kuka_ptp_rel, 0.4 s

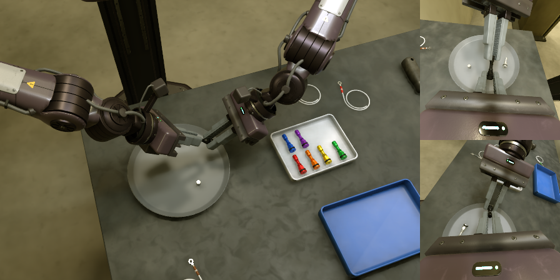R joints 93 40 -116 109 -23 11 -135, 445 35 97, 3 72 -69, 90 28 33, 9. L joints 92 55 -122 107 -21 24 -125, 446 76 68, -1 -76 -65, -100 0 0, 15. Torso joints 726. Base. Camera 837 -70 824, -45 17 -88, 32 95 1

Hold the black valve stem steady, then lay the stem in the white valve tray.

R: PTP_REL {A1 -6.14, A2 2.00, A3 8.08, A4 -0.01, A5 -5.84, A6 -1.26, A7 47.77}
R: GRIP(0.0)
L: PTP_REL {A1 0.27, A2 0.15, A3 0.08, A4 0.22, A5 -0.21, A6 0.04, A7 0.14}
L: GRIP(0.0)
SET_torso({t1 -2.1})
